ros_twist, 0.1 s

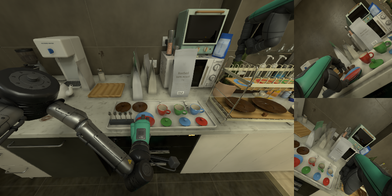R 416 -251 402, 17 0 -98, 98 0 17, 0, tips 21 44 81, 17 48 125, 6 44 74, -10 40 67, -22 39 60. L 437 9 84, 69 0 -73, -73 -1 -69, 27, tips 15 -26 124, 24 -68 126, 6 -68 125, -10 -40 66, -21 -39 59. Base. Head 0 30. Camera 138 0 468, 81 0 -59, 0 -100 0

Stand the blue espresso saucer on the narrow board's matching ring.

right_twist: {linear: {x: 0.000, y: 0.000, z: 0.000}, angular: {x: 0.00, y: 0.00, z: 0.00}}
right_gripper: {position: 0.000}
right_thumb: {thumb_x: 0.000, thumb_y: 0.000, thumb_z: 0.000}
right_index: {index_x: 0.000, index_y: 0.000, index_z: 0.000}
right_middle: {middle_x: 0.000, middle_y: 0.000, middle_z: 0.000}
right_ring: {ring_x: 0.000, ring_y: 0.000, ring_z: 0.000}
right_little: {little_x: 0.000, little_y: 0.000, little_z: 0.000}
left_twist: {linear: {x: 0.064, y: 0.001, z: -0.092}, angular: {x: 0.00, y: 0.00, z: 0.00}}
left_gripper: {position: 0.028}
left_thumb: {thumb_x: 0.000, thumb_y: 0.000, thumb_z: 0.000}
left_index: {index_x: 0.000, index_y: 0.000, index_z: 0.000}
left_middle: {middle_x: 0.000, middle_y: 0.000, middle_z: 0.000}
left_ring: {ring_x: 0.000, ring_y: 0.000, ring_z: 0.000}
left_little: {little_x: 0.000, little_y: 0.000, little_z: 0.000}
cmd_vel: {linear: {x: 0.000, y: 0.000}, angular: {z: 0.00}}
head: {pan: 0.00, tilt: 0.00}
